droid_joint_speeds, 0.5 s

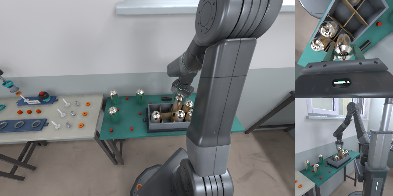R joints -55 34 101 0 46 48, 351 310 162, 0 0 -100, -13 99 0, 55. Torso joints 487. Base. Camera -119 60 745, 43 50 -75, 76 -65 0

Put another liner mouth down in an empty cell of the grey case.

[0.00, 0.25, 0.05, 0.00, -0.30, -0.01, 0.33, 0.000, 0.000, 0.000, 0.000]
